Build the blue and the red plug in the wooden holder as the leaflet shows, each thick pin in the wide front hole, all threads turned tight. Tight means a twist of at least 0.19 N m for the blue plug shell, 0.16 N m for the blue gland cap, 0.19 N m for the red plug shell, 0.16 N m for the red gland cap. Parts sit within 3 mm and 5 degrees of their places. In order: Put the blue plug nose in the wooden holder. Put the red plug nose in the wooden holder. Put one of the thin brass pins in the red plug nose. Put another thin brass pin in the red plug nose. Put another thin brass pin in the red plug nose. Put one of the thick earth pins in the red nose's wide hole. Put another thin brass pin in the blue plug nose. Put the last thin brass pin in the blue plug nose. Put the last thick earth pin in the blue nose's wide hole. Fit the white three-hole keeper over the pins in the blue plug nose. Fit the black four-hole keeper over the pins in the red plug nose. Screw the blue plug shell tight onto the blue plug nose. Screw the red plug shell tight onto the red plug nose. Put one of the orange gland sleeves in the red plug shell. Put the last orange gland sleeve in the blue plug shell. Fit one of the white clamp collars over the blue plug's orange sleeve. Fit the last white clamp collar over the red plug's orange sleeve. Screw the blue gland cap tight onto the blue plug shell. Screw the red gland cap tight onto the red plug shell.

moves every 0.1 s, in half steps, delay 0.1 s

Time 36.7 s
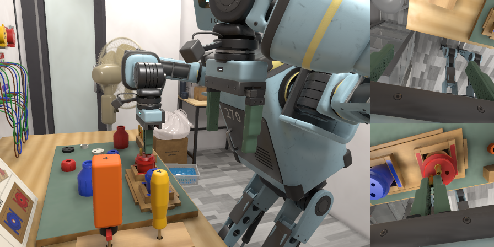C514 R475570430499600500463500593006e453511503 L520534359500600500462500593110e583507323

hold
hold
hold
R500502500500500500510
R500502500500500500507
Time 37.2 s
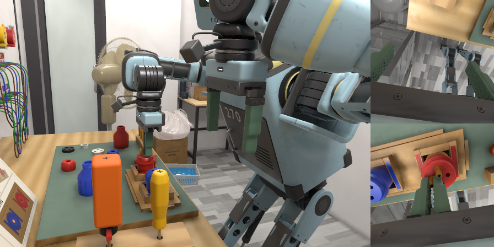C514 R475571430499600500463500593006e453511503 L520534359500600500462500593110e583507323

hold
hold
hold
hold
R500480500500500500511
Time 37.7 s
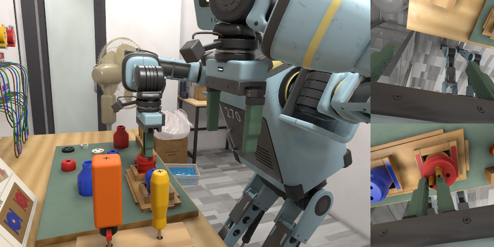C514 R475571430499600500463500593013e453511503 L520534359500600500462500593110e583507323

R500458502
R498442512
R495444528
R487464565
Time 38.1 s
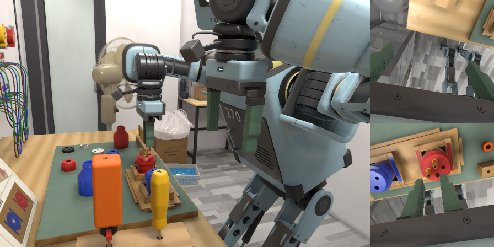C514 R475562432499600500463500593024e453507505 L520534359500600500462500593110e583507323

R482492603
R479506619
R479512621e505508624
R479514619
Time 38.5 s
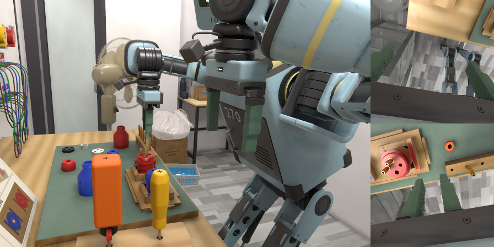C514 R471560454499600499463500593024e452506525 L520534359500600500462500593110e583507323

R481516617
R481520613
R482524603
R487526573
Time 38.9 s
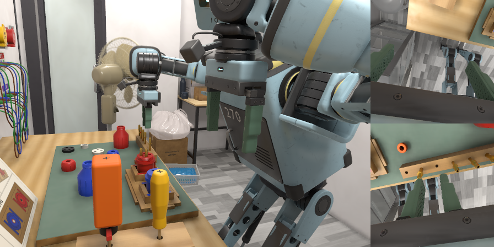C514 R466565482499600499463500593024e460512559 L520533359500600500462500593110e583507323

R494524540e522506543
R497516516e509502516
R498504504
hold
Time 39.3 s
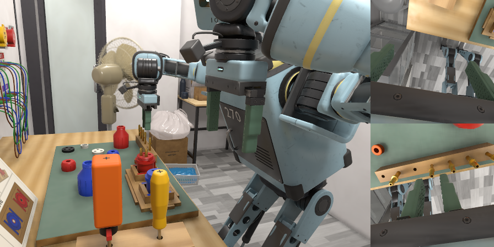C514 R465568488499600500462500593024e462513564 L520534359500600501462500593110e582507323

hold
R500518500
R500534500
R500536500
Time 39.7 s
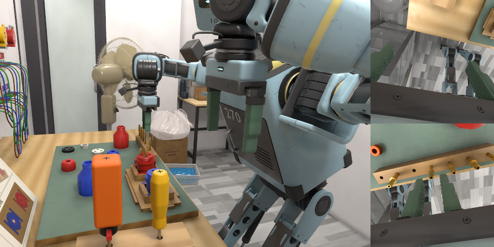C514 R465572488499600500463500593024e462515564 L520534359500600500462500593110e582507323

R502530500
R502518500
R500506500
hold
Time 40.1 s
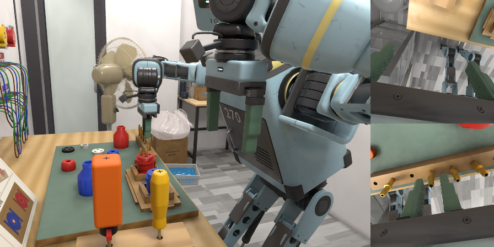C514 R465576488499600500463500593024e462517564 L520534359500600500462500593110e582507323

R500500500500500500476
hold
hold
hold
hold
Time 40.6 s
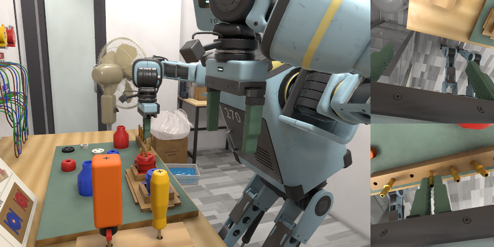C514 R465576488499600500463500593007e462517564 L520534359500600500462500593110e582507323

hold
R500478500
R500456500
R498436498
R500422490e498462488
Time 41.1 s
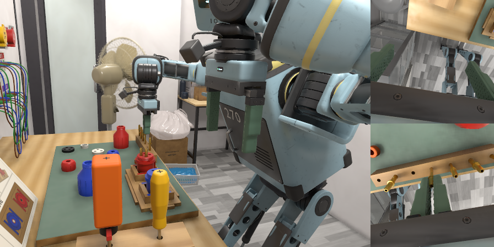C514 R465571488499600500462500593006e462515564 L520534359500600500462500593110e582507323

R506424458e482450453
R511436419
R514456395
R517472385
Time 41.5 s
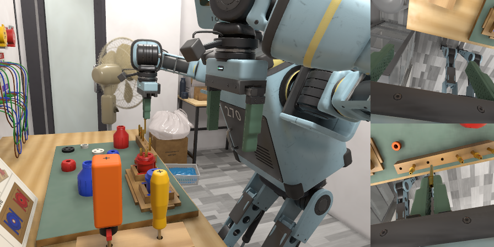C514 R466555479499600500462499593006e459506554 L520533359500600500462500593110e583506323

R519482381e475474377
R519492383e487478378
R517504387e495492384
R514514397e502500398
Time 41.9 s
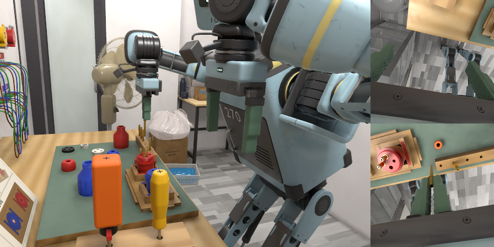C514 R470551453500600501462499593006e453500527 L520534359500600500462500593110e583507323

R509524430
R504526462
R501520486
hold
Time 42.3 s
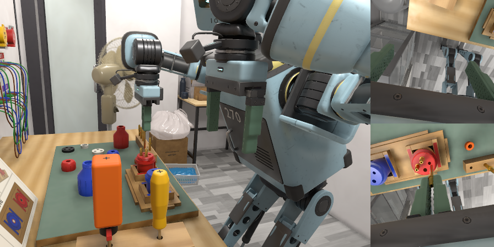C514 R473555436499600500462499593006e453502510 L520533359500600500462500593110e582507323

hold
hold
R500506500
R500514500
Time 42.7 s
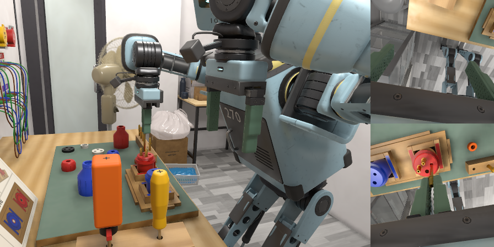C514 R473556436499600500463500593006e453502510 L520533359500600500462500593110e583507323

R500524500
R500532500
R500544500
R500554500
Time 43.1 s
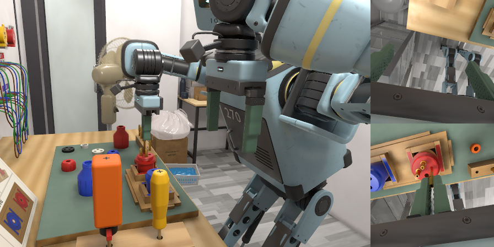C514 R473562436499600500463500593006e453505510 L520534359500600500462500593110e583507323

R500546500
R500534502
R500516500
hold
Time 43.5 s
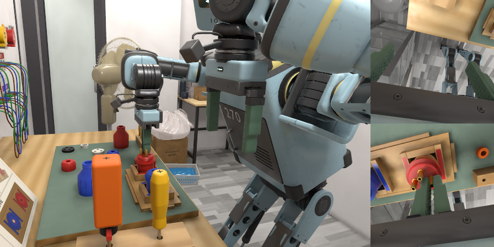C514 R473571436499600500462499593006e452510510 L520534359500600500462500593110e583507323

hold
R500502500500500498510
R500502500500500498507
R500502500500500500500
hold
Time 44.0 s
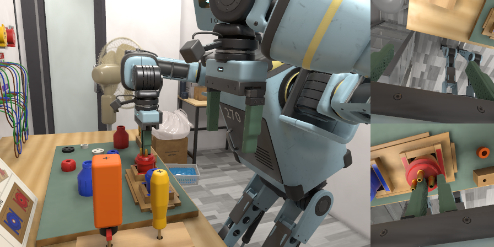C514 R473571436500600500462500593014e452511510 L520534359500600500462500593110e583507323

hold
hold
R500476500
R500454502
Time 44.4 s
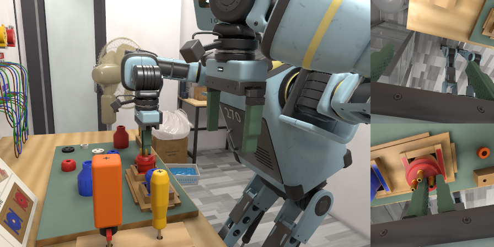C514 R473570436500600500462500593013e452510510 L520534359500600500462500593110e583507323

R499444516
R498450538500500500511e501470536
R497478576e497484578
R497510610e498504608
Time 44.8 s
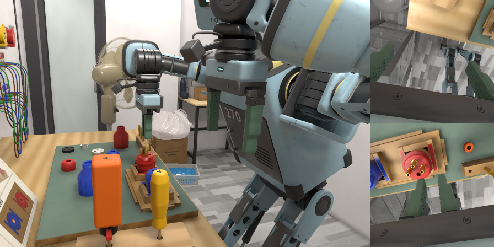C514 R472560442499600500462500593024e452505514 L520533359500600500462500593110e583507323

R497528622e505518618
R497528612e513520614
R499528582e514522586
R500526550e510518554
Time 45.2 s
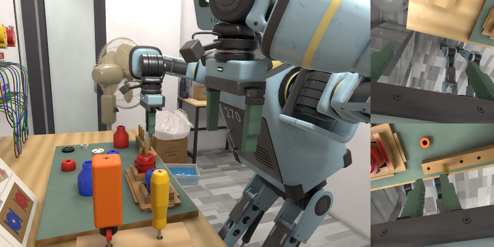C514 R472566468499600499462500593024e454509543 L520534359500600500462500593110e583507323

R499514524e507506522
R498504506
hold
hold
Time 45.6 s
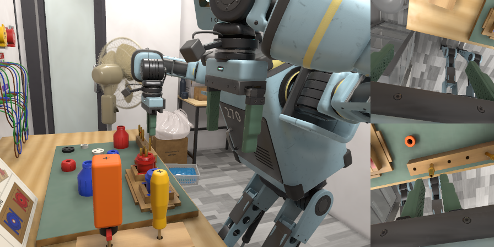C514 R472568471499600500462500593024e455510546 L520534359500600500462500593110e583507323

R500516500
R500534500
R500538500
R500532500
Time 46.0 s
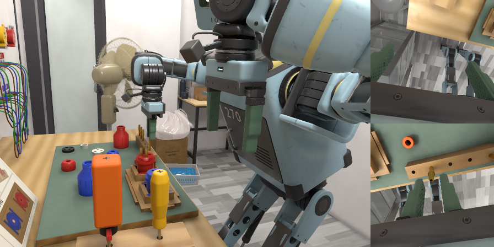C514 R472573472500600500462500593024e455512546 L520534359500600500462500593110e583507323

R500518498
hold
hold
R500500502500500500476
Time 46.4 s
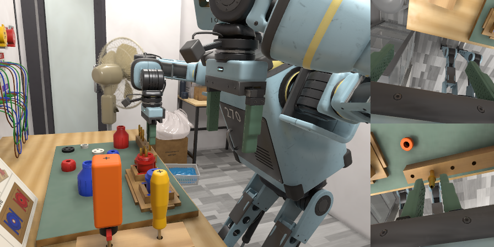C514 R472576471500600500462500593024e454514546 L520533359500600500462500593110e583507323

hold
R500500500
hold
hold
hold
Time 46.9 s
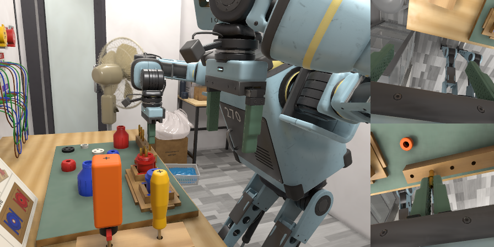C514 R472576471500600500462500593006e454514546 L520534359500600500462500593110e583507323

R500480500
R500460500
R500440498
R500426492e504454494
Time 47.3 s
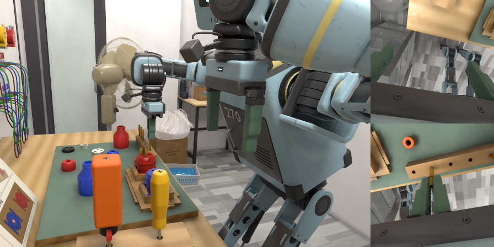C514 R472570471500600500462500593006e455512546 L520534359500600500462500593110e583507323

R505420464
R509426434
R510434411
R512442401
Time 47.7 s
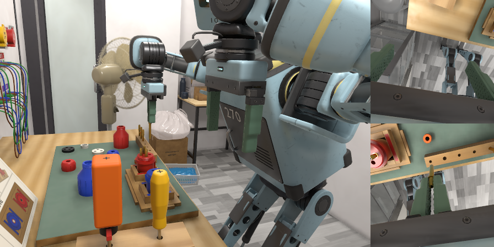C514 R473552459500600500462500593006e454501532 L520534359500600500462500593110e583507323

R514456395500500500500e504466394
R514472395e510474394
R511512419e507500420
R508548448e500522448
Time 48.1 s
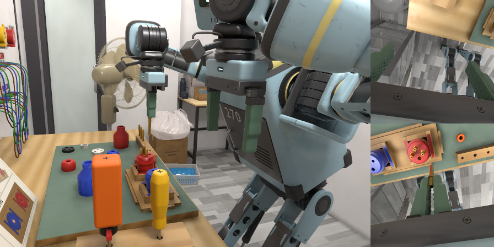C514 R476546437500600501462499593006e455496510 L520533358500600500462500593110e583507323

R503558478e497526476
R500542494e496522494
R500524502e496514502
hold
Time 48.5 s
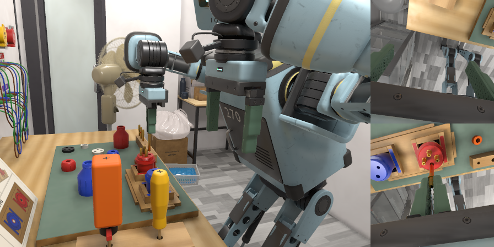C514 R477556434500600500462500593006e454501507 L520534359500600500462500593110e583507323

R500500500
hold
R500502500
R500506500
R500514502
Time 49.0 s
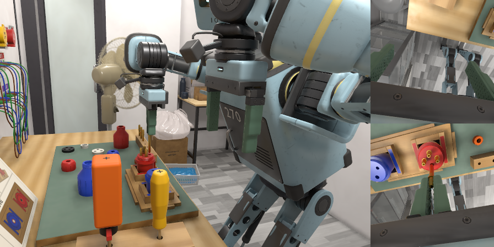C514 R477556434500600500462500593006e454501507 L520534359500600500462500593110e583507323

R500524502
R500532500
R500544500
R502552500
